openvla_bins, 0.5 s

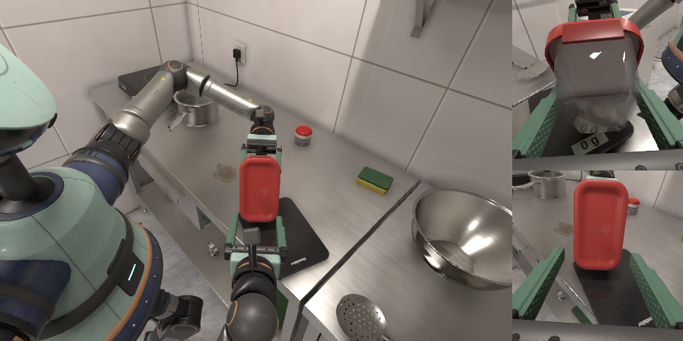R 2 106 584, 3 -42 91, 100 5 -1, 80. L 9 22 711, -5 81 -58, -100 -5 2, 78. Camera 622, 3 -75 -66

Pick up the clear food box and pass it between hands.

139 130 128 183 122 125 255 136 106 90 77 123 127 220
